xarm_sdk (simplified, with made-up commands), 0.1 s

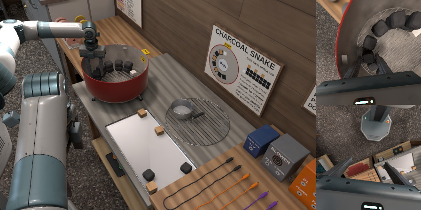R 380 -81 442, 0 0 -100, 0 100 0, 128. L 270 725 129, 0 0 -100, 100 -4 0, 54. Base. Camera 578 -453 1034, 3 72 -70, 100 -1 3
right.set_servo_cartesian([380.2, -80.6, 441.5, -179.9, 0.0, -180.0])
right.set_gripper_position(850)
left.set_servo_cartesian([269.9, 724.7, 128.7, 179.8, 0.1, 87.7])
left.set_gripper_position(361)
base.move(0.0, 0.0, 0.0)

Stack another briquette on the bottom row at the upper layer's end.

right.set_servo_cartesian([380.0, -80.5, 441.7, -179.8, 0.0, -180.0])
left.set_servo_cartesian([269.9, 725.5, 130.2, 179.8, 0.1, 87.7])
